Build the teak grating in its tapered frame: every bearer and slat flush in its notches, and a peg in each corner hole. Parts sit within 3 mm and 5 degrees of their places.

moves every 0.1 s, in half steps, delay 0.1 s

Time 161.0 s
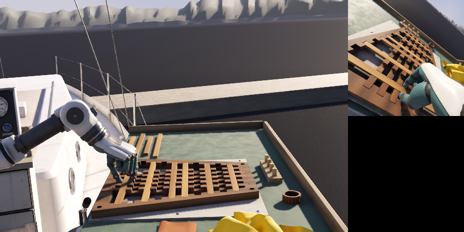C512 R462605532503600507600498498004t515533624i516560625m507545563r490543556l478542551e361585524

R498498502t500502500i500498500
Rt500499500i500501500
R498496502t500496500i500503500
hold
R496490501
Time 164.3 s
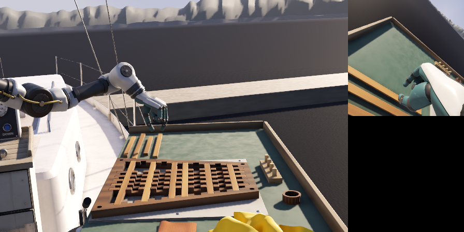C512 R479594633502600500600498497010t515529624i515564625m507544574r490540566l479539560e387557588

hold
hold
hold
hold
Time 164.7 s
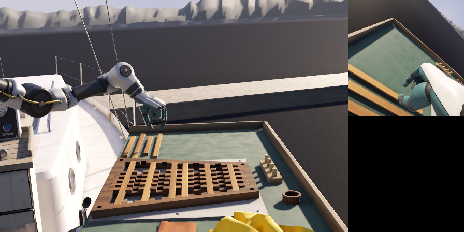C512 R479594632502600500600498497010t515529624i515564625m507544574r490540566l479539560e387557588

R498518502
R498538500
R497558496
R500562498
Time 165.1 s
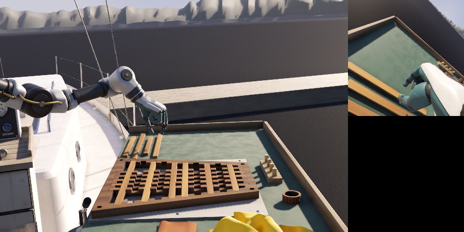C512 R479600632502600500600498497010t515529624i515564625m507544574r490540566l479539560e387557587

R498552498
R498534500500500500500
R500516500
R502508500
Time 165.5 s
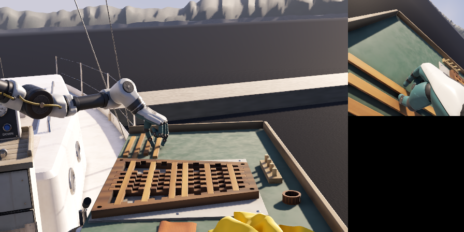C512 R480609632501600500600499497010t515529624i515564625m507544574r490540566l479539560e388557587

hold
Rt500501500
hold
Rt500502500
hold
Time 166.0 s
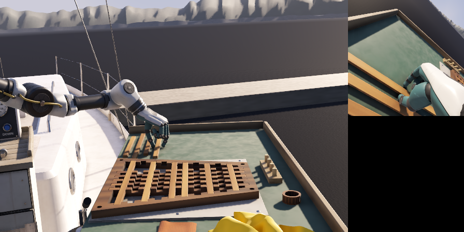C512 R480609632501600500600499497011t515528625i515564625m507544574r490540566l479539560e388557587

Rt500506500i501495500
hold
Rt500506500
Rt500508499i500495500
Rt500508499
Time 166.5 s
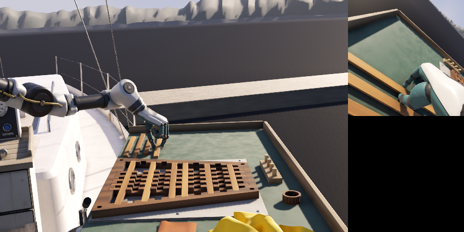C512 R480609632501600500600499497006t515530625i516560626m507544574r490540566l479539560e389556587

Rt500505499i500499500
Rt501508498i501495498m500499499r500500499l500500499
Rt501511497i502492497m500500497r500500497l500500497
Ri501492497
Rt501512497i501492498m500500497r500500497
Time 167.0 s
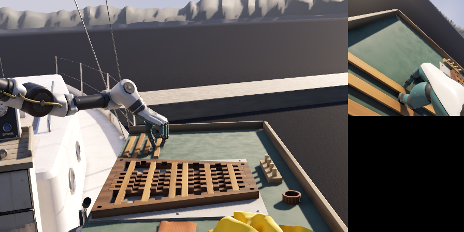C512 R480609632501600500600499497004t515532625i516558625m507544572r490540564l479539558e389556587

Rm500500497r500500497l501501498
Rm500500497l501501498
Ri501492497m500500497r500500497l501501498
Rm500500497r500500497l500500498
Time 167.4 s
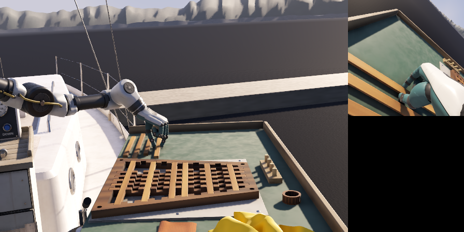C512 R480609632501600500600499497004t515532625i516558626m507544569r490540561l479540555e389556587

hold
Rm500500497r500501498l500500498
hold
R498498498
R498484498m500501499r499501499l500501499
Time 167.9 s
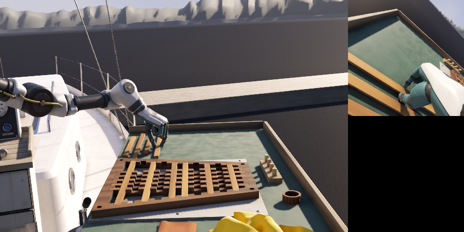C512 R480609632501600500600499497004t515532625i516558625m507544565r491541558l479540553e389556587

R498462498
R498428490
R497408474500500502500t500510497r500501499
R501422433499500506500
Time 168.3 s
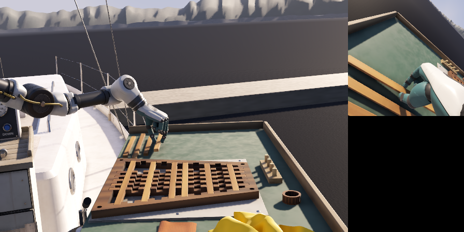C512 R480601631501600500600499497004t515533625i516559625m507545564r490542557l478541552e388558586

R506454395500500508500
R509484370500502510500
R508492366500502512500
R508494366500502512500
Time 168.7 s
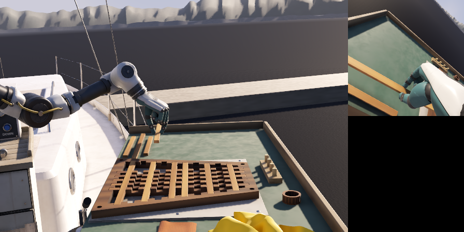C512 R482593611496600501600504496004t514533625i516559625m507545564r490542557l478541552e390567575

R508494366500500512500
R508496368500500512500
R508494366500502512500
R506496366500502510500
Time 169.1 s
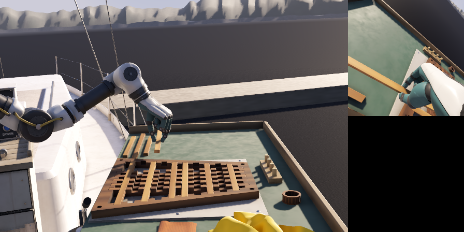C512 R483593585488599501599512496004t514533625i516559625m507545564r490542557l478541552e396572557

R508496366500502510500
R508496366500500512500
R508494366502500512500
R508494366502502512500
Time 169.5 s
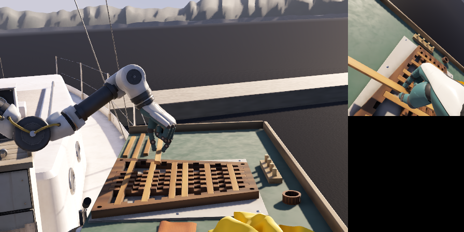C512 R485593559480598502598520495004t514533625i516559625m507545564r490542557l478541552e400572535

R508494368500502510500
R506496389500502508500
R504496418501500506500
R499496455501500504500
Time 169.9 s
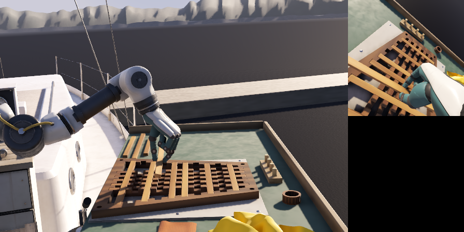C512 R486593535474597503596526495004t514533625i516559625m507545564r490542557l478541552e401567517

R498494482
hold
hold
R494522501500504498500t502510497
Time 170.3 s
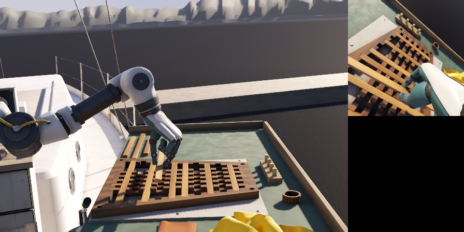C512 R486593532473596503596527495004t514533625i516559625m507545564r490542557l478541552e401566515

R494544499500506498500
R492542500
hold
hold
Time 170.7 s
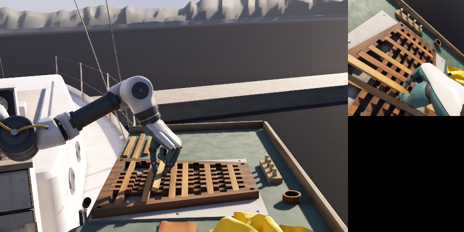C512 R486599531473596504596527492004t515533625i516559625m507545564r490542557l478541552e399569515

hold
hold
R498496500500496500500
R498496500498494500500
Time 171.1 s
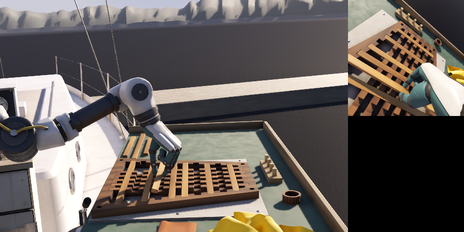C512 R486599532473596504596527492004t515533625i516559625m507545564r490542557l478541552e399569515

R498494498498494500500
hold
hold
hold
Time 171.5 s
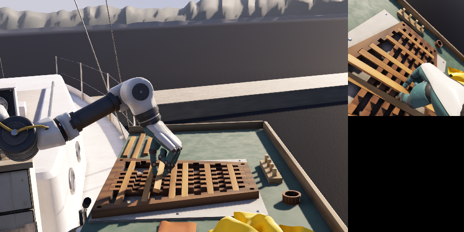C512 R486599531473596502596527495004t515533625i516559625m507545564r490542557l478541552e399568515

R496502501502500500500
R496506501504500499500
R496510501
R496510501
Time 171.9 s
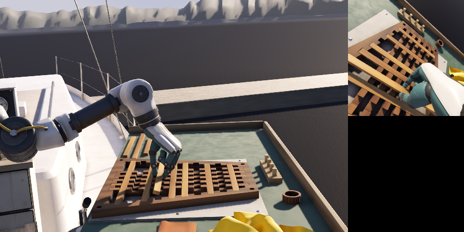C512 R486601531473596504596527496004t515533625i516559625m507545564r490542557l478541552e399569514

R497508505
R497504507
R497502507502500500500
R498502502506500499500
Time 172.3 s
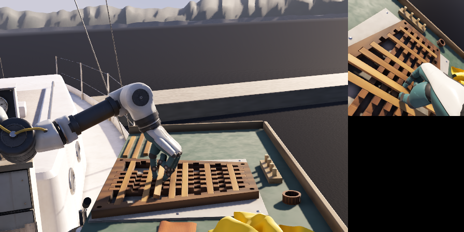C512 R486603532473596504596527496004t515533625i516559625m507545564r490542557l478541552e399569515

R500502498
R502500498
R500500498500500492500
R498500500499500484500
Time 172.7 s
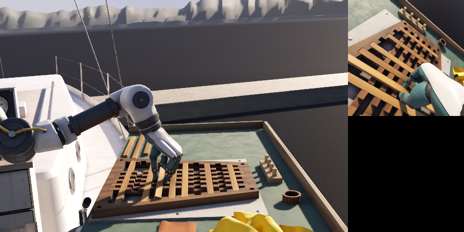C512 R486604532475597506597525496004t515533625i516559625m507545564r490542557l478541552e398569513

R494498499498500472500
R490498500499500464500i502490497
R488500500499500464500
R488502500500500471500
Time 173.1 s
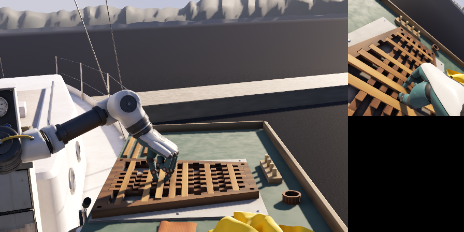C512 R486604531495600505600505496004t515532625i516559625m507545564r490542557l478541552e389574504

hold
R496500503
R498500502500500502500
hold
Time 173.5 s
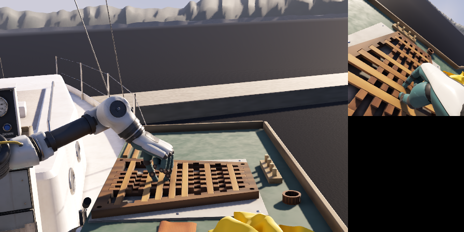C512 R486605532502600505600499496004t515533625i516559626m507545564r490542557l478541552e387575501

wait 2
Rt500505499i500495499
R498498500t499500500i500499500
Rt500498500i500502500
R498496500t500496500i500504500
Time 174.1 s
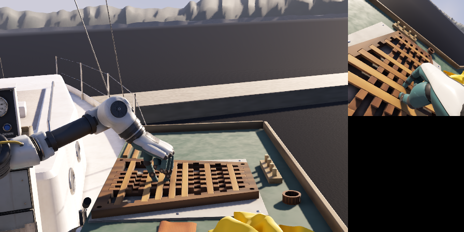C512 R486605532501600505600499496006t515532625i516560626m507545564r490542557l478541552e387575501

hold
R496492503i500503500
R496480503t501496500
R497464505
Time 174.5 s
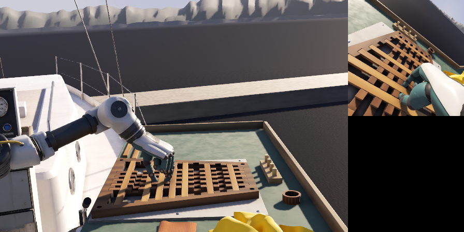C512 R486605532501600505600499496009t515531625i516563626m507545564r490542557l478541552e387574501

R496446519500504500500t501495500
R494440542498510500500t499500500i499500500m500500502r500498503l500500502
R494454573498518498500t499502500m500497505r500498506l500499503
R493478595496522499500m500499504
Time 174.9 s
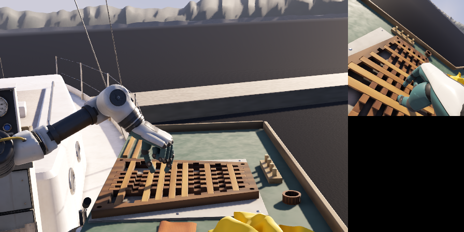C512 R485596536501600505600499492013t515527625i516564626m507545565r490541558l478541553e390576509

R489494610496524501500m500498505l501498504
R488496613494526501500m500499504r500500502
R487496611496526501500r500500502l501499503
R486496605496524501500m499500502r500500502l500500502
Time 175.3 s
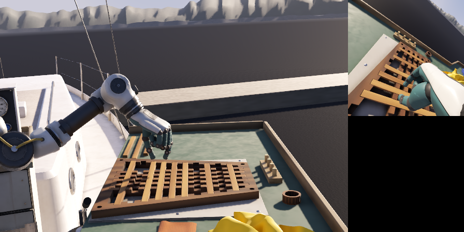C512 R484594557502600502597499476010t515529625i515564626m507542571r490540563l479539557e391580539

R487496588496520501500m499501502r500500502l500500502
R489496569496516501500r500500502
R493496538m500501502l500500501
R495496515500504500500
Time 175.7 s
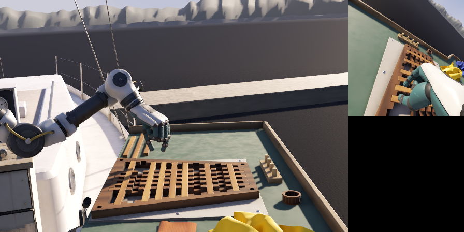C512 R482594573501600500593499464010t515529625i515564626m506543573r490540566l479539559e390578556

hold
hold
hold
hold
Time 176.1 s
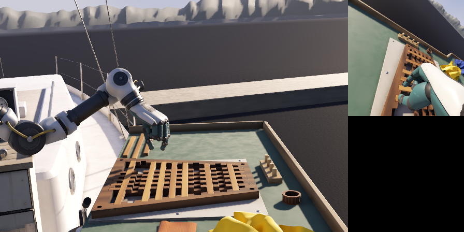C512 R482594573501600500593499463010t515529625i515564626m506543574r490540566l479539559e390578556

B500500504
B500500516
B500500533
B500500550
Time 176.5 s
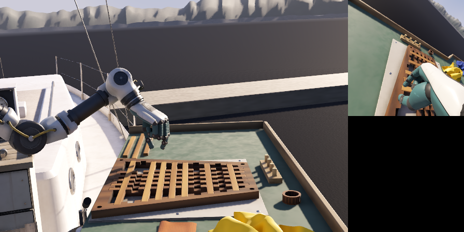C512 R482594581501600500594499467010t515529625i515564626m506543574r490540566l479539559e390578559

B500500562
B500500568
B500500569
B500500564
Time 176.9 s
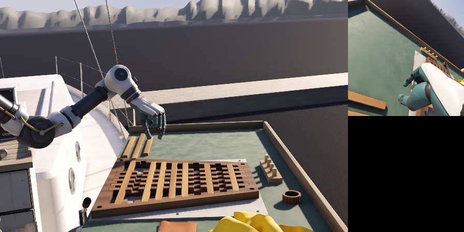C512 R477594614501600500599499485010t515529625i515564626m506543574r490540566l479539559e391578575

B500500554
B500500540
B500500522
hold
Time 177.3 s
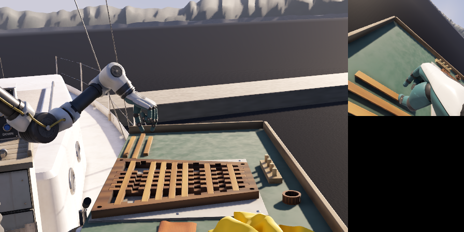C512 R470594634501600500600499497010t515529625i515564626m506543574r490540566l479539559e390578585

hold
hold
hold
hold
